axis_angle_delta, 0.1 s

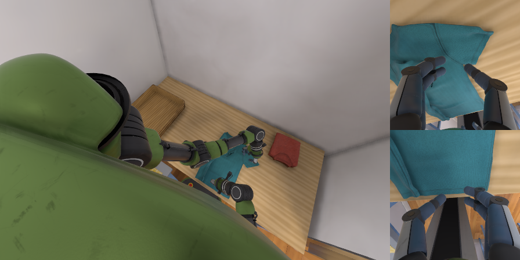R 210 -57 71, 0 0 -100, 2 -100 0, 34, tips 0 -26 145, 12 25 146, -12 25 147. L 481 -127 73, 1 0 -100, -52 -85 -1, 34, tips 0 26 146, 12 -26 147, -12 -25 146. Base. Camera 85 33 935, 38 25 -89, 55 -84 0

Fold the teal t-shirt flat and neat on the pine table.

right position: 0.1 -3.2 -0.2; rotation: 0.01 0.15 -0.99 0.4; gripper: 3.4; thumb: 0.0 0.0 0.0; index: 0.0 0.0 0.0; middle: 0.0 0.0 0.0
left position: 0.1 -3.3 -0.3; rotation: -0.06 0.12 -0.99 4.0; gripper: 3.5; thumb: 0.0 0.0 0.0; index: 0.0 0.0 0.0; middle: 0.0 0.0 0.0
base: 0.0 0.0 0.0
